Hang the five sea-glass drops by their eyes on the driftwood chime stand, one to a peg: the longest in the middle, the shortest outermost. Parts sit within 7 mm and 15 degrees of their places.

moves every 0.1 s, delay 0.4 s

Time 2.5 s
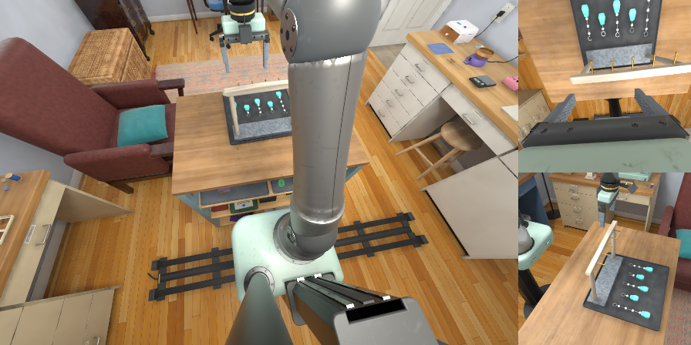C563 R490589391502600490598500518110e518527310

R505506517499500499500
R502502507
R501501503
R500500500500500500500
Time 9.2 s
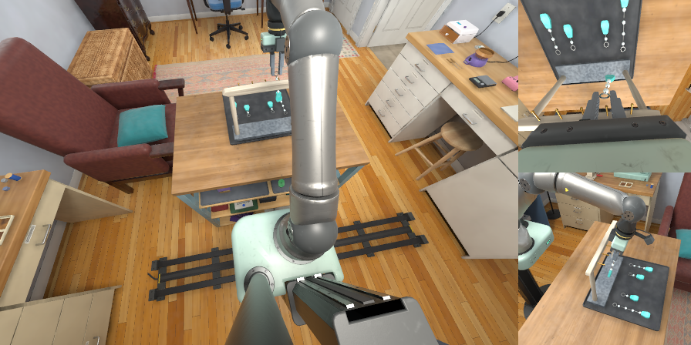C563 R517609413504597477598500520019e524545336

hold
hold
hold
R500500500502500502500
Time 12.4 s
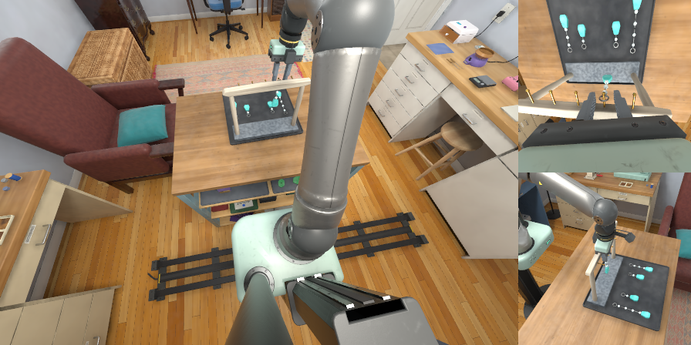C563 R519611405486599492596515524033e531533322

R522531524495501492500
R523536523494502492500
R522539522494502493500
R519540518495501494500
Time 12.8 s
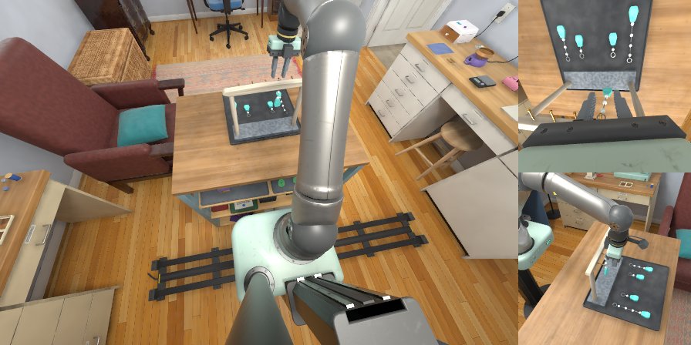C563 R519614416489599488596513523033e530542333

R513544513497500495500
R508546507498500497500
R503546501
R502544494
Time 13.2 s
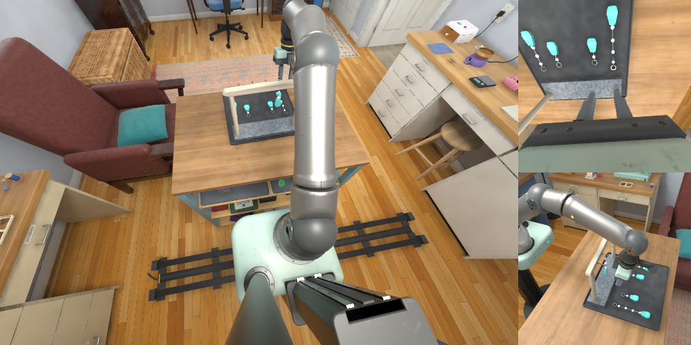C563 R529629426500598480598504520033e530560348

R502539487
R503530486
R502520490
R501511494
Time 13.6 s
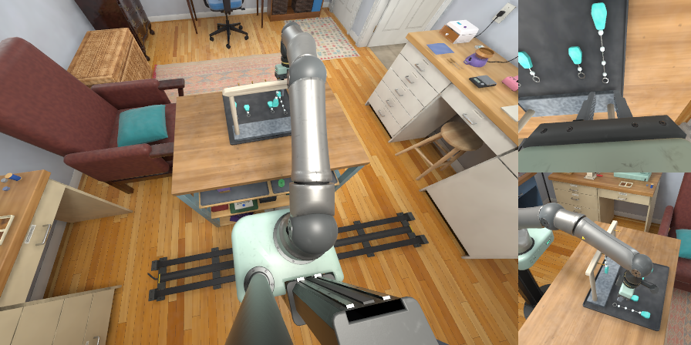C563 R533649430504597476598501520033e530574355

hold
hold
hold
R500500500
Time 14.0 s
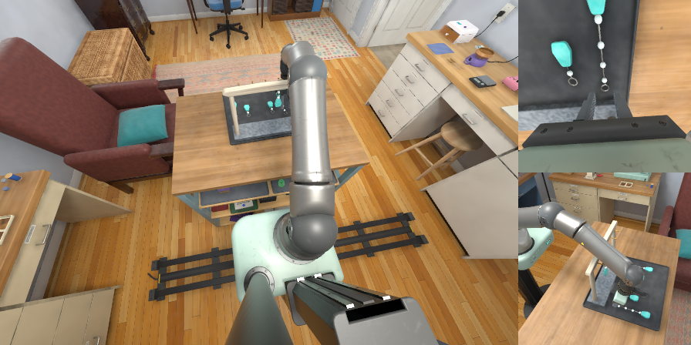C563 R534663425504597476598500520033e530572355

hold
hold
hold
hold
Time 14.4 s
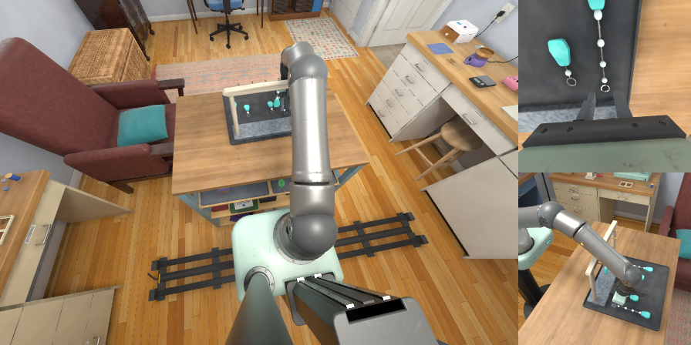C563 R534664424504597476598500520033e530572354

hold
hold
R498500499 B500498500
R495500499 B500495500
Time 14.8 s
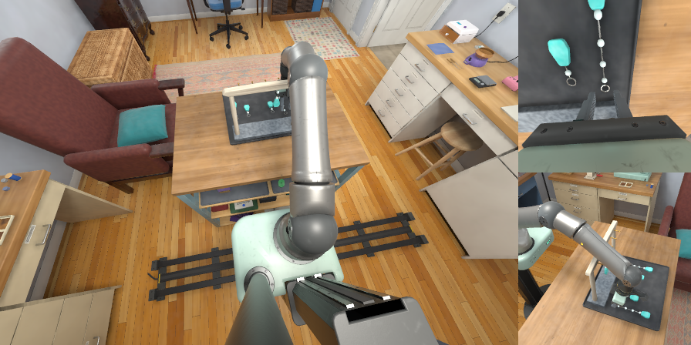C563 R534664424504597476598500520033e530572354

R492500499 B500492500
R491500499 B500491500
R492500499 B500491500
R495500499 B500494500
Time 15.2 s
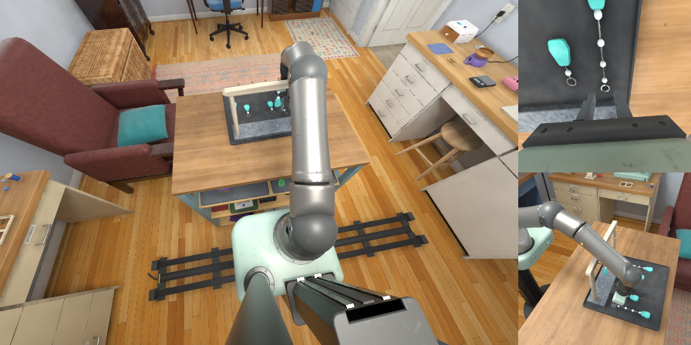C563 R534664424504597476598500520033e530572354

hold
hold
hold
hold
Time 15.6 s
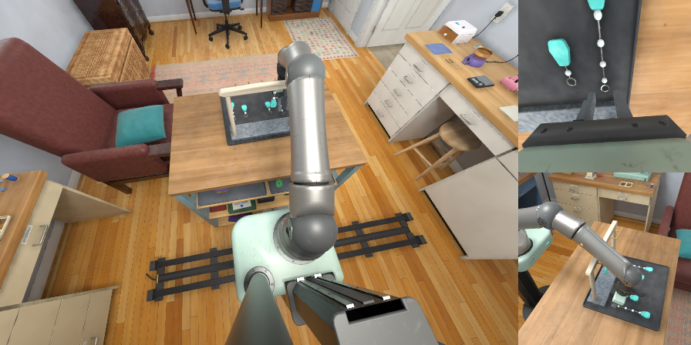C563 R530664423504597476598500520033e528571354

R500500500
hold
R500500500500500500496
R500503500
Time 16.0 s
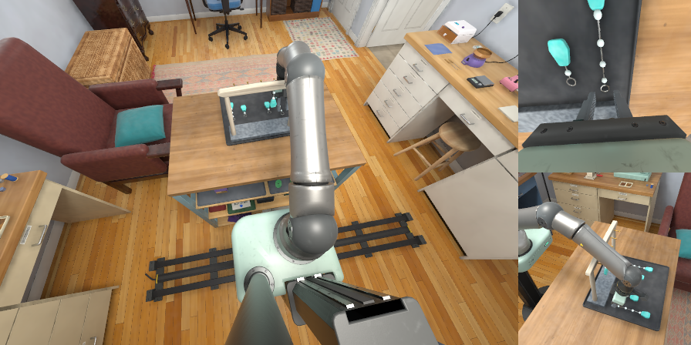C563 R530664423504597476598500520033e528571354

R501508499500500500496
R501511498
R501512498
R501511500
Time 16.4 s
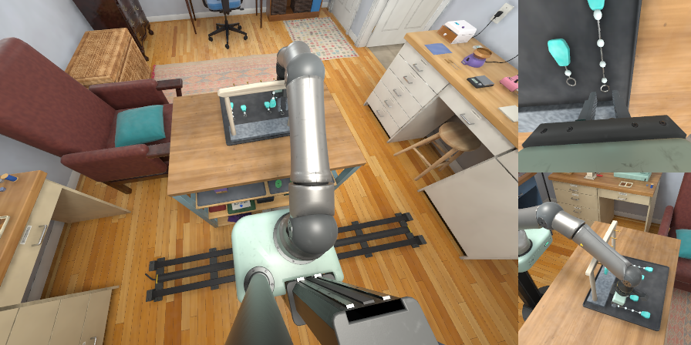C563 R530664423504597476598500520029e528571354

R500508500
R500504500
hold
hold
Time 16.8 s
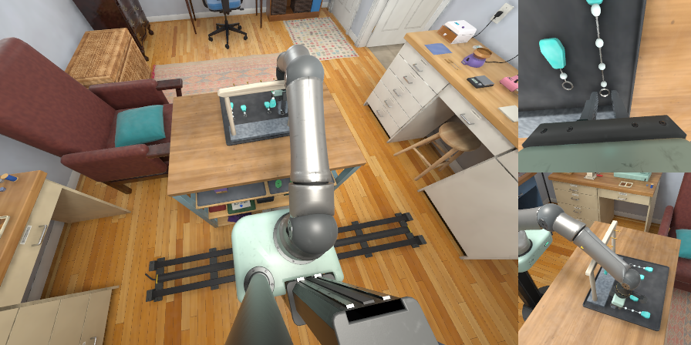C563 R530668423504597476598500520025e528573355

R500500500500500500496
hold
R500500500500500500496
R500500500500500500496
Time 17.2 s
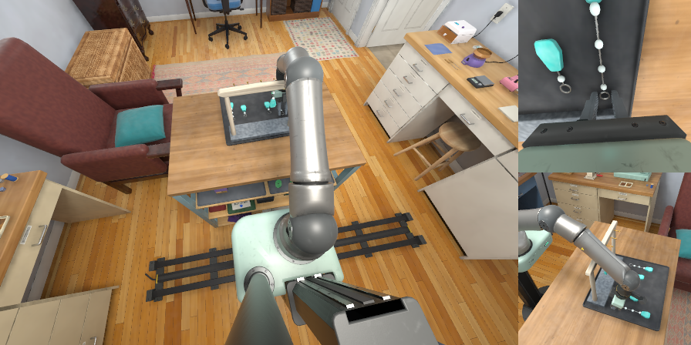C563 R530671423504597476598500520025e528574355

hold
R500500500500500500496
R500498501500500500505
R500492501
R499483503
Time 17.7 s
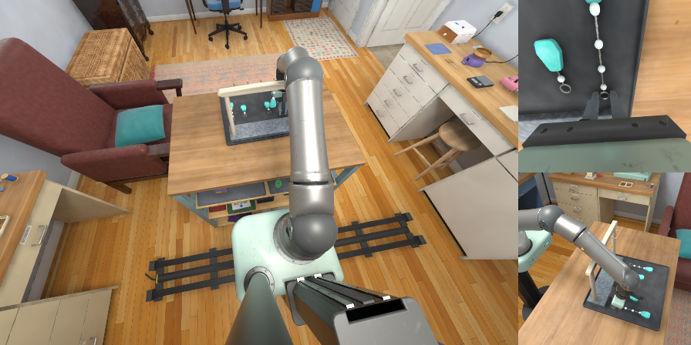C563 R530671423504597476598500520019e528574355

R498472509
R497463513
R497457514
R498454512501500500500
R499452507502500500500
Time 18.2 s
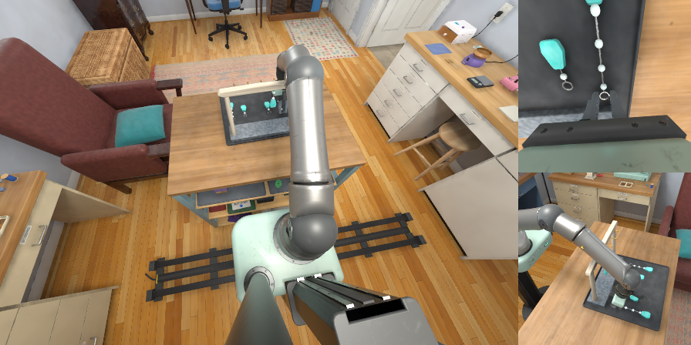C563 R530667423504597476598500520019e528573355

R499450502503500500500
R500449500508500501500
R499451499511500502500
R495456497511500503500
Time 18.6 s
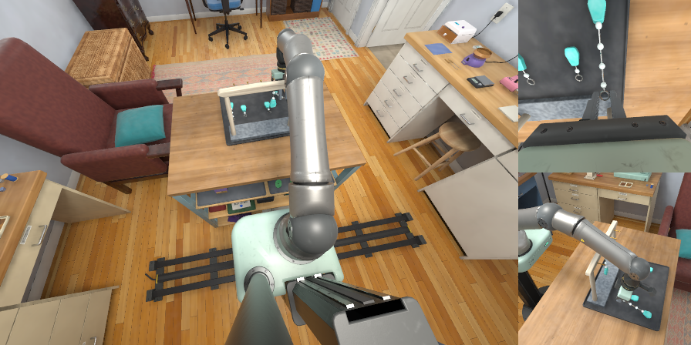C563 R529649429504597477598500520019e528571354

R488465494508500502500
R475475487502500500500
R464483480497500499500
R458488478495500499500
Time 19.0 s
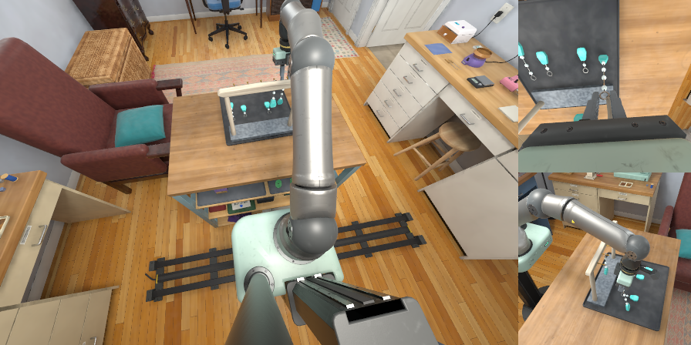C563 R529626429503599488598500520020e529558347

R458489476494500499500
R461490476494500499500
R468492478493500499500
R481495480492500499500
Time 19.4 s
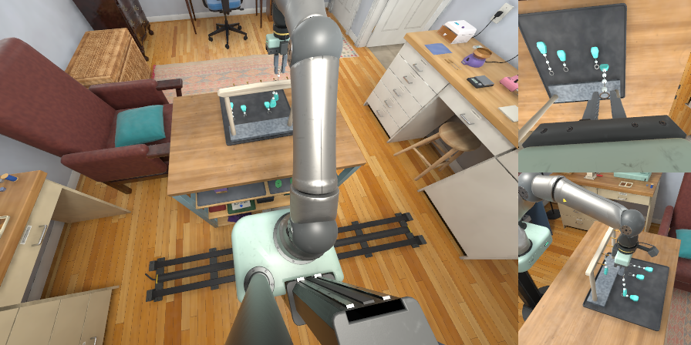C563 R518615424502600493598500520019e525548338

R493498483492500499500
R500500487493500499500
R501500492495500499500
R501500496497500499500
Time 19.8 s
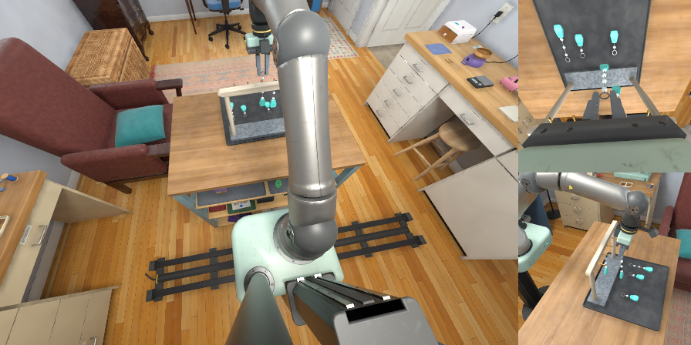C563 R502610414504599484598500520019e518545335

hold
hold
hold
hold
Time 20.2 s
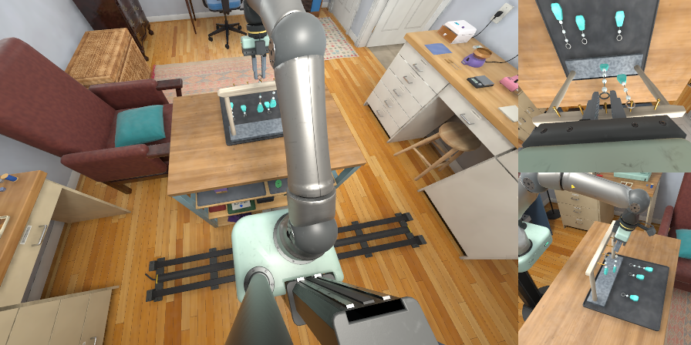C563 R500610408505597474598500520019e517545335

R500500498502500501500
R501500495504500502500
R502499492506500502500
R503499491506499502500
R503499487
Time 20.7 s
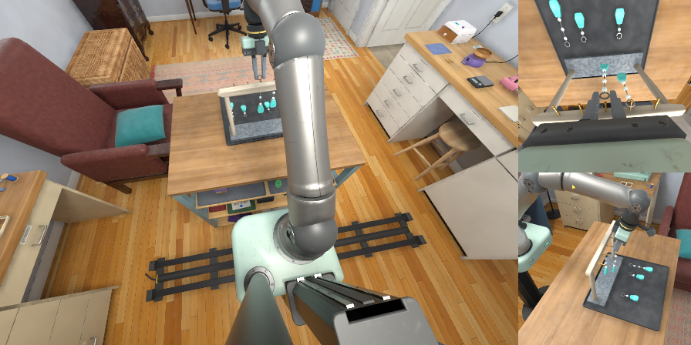C563 R500610407506596473598500520019e516546335

R503500486501500500500
R502502489
R501504494
R501503498
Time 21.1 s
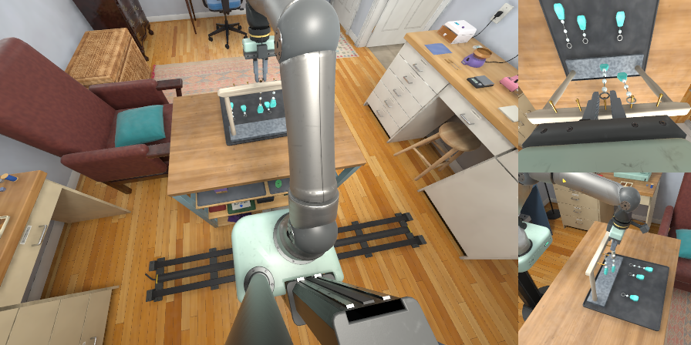C563 R501610403503598481598501521019e518539328

hold
R500500500
hold
R500500500500500500514
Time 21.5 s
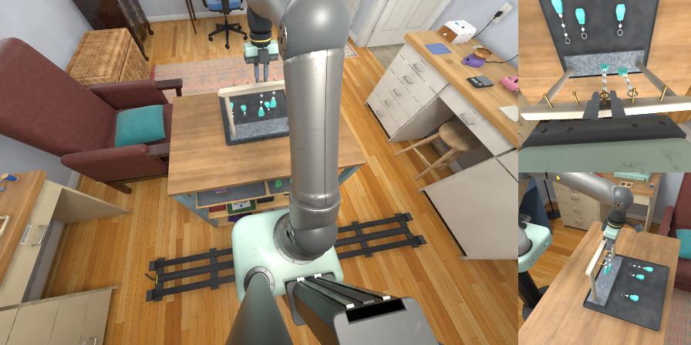C563 R502611399503598481598501521019e519535324

hold
hold
hold
R499500501
R498500507
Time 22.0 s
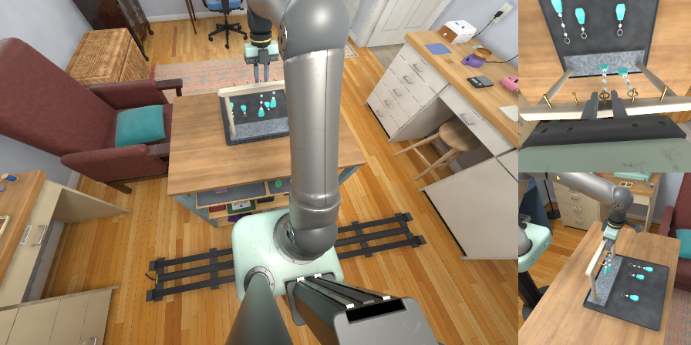C563 R502611399503598481598501521033e519535324

R496500515
R493501524
R488504527
R477512522
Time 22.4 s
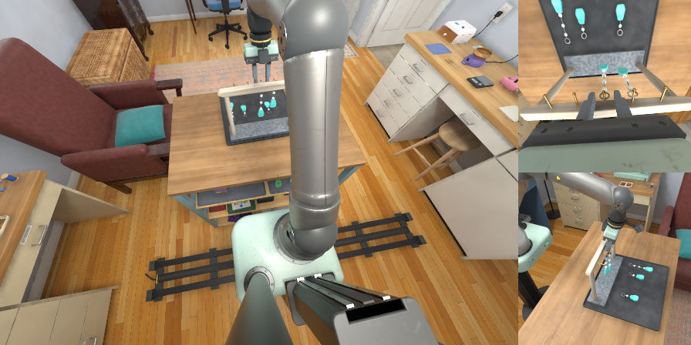C563 R502611400503598481598501521033e519535324

R467520515
R460526511
R457529511501501500500
R456530511
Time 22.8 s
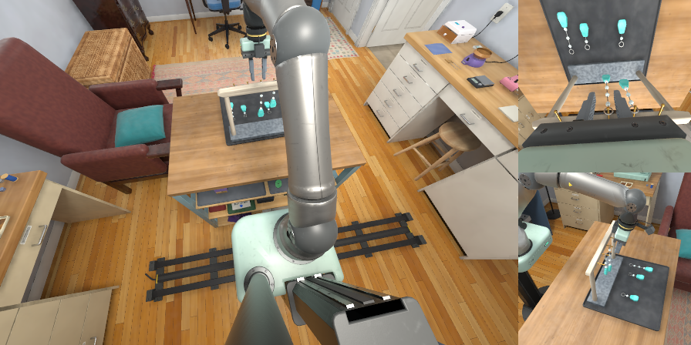C563 R498612410503598481598501521033e517543332

R458532510501500500500
R464538509501500500500
R471543507
R483547503
